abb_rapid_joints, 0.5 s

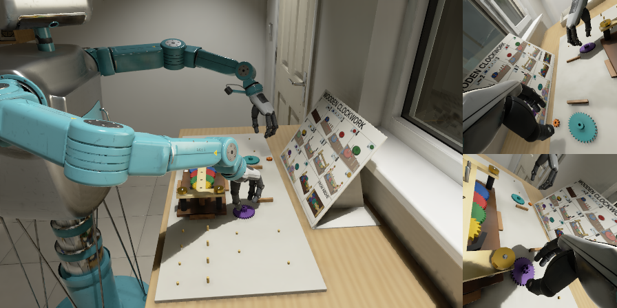R joints 97 41 -111 93 77 -33 19, 560 -156 58, 0 0 -100, 76 64 0, 37, tips 15 21 124, 24 73 125, 6 72 125. L joints 100 27 -109 54 125 -46 -36, 655 173 122, -1 0 -100, -63 77 0, 37, tips 16 -20 124, 24 -72 125, 6 -73 125. Torso joints 323. Base. Camera 480 -863 564, 5 89 -45, 100 -6 -1
T_ROB_R: MoveAbsJ [96.6,41.4,-111.0,92.5,77.0,-33.3,19.2], vmax, fine, tool0;
T_ROB_R: g_MoveTo 37.0;
T_ROB_R: Set_thumb [14.5,20.6,123.9];
T_ROB_R: Set_index [23.7,72.8,125.4];
T_ROB_R: Set_middle [6.2,72.5,125.3];
T_ROB_L: MoveAbsJ [100.1,27.0,-109.3,53.8,124.8,-46.0,-36.3], vmax, fine, tool0;
T_ROB_L: g_MoveTo 37.2;
T_ROB_L: Set_thumb [15.6,-20.4,124.5];
T_ROB_L: Set_index [24.2,-72.2,125.4];
T_ROB_L: Set_middle [6.5,-72.9,125.3];
Set_torso [323.2];
Set_base [0.0,0.0,0.0];

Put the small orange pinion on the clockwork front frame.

T_ROB_R: MoveAbsJ [96.6,41.4,-111.0,92.6,76.9,-33.3,19.2], vmax, fine, tool0;
T_ROB_R: g_MoveTo 37.5;
T_ROB_R: Set_thumb [14.1,19.9,123.9];
T_ROB_R: Set_index [23.6,72.1,125.3];
T_ROB_R: Set_middle [6.2,72.2,125.3];
T_ROB_L: MoveAbsJ [97.7,21.3,-110.3,43.4,122.8,-43.2,-28.7], vmax, fine, tool0;
T_ROB_L: g_MoveTo 37.5;
T_ROB_L: Set_thumb [15.5,-20.5,124.5];
T_ROB_L: Set_index [24.1,-72.0,125.4];
Set_base [0.0,0.1,0.0];
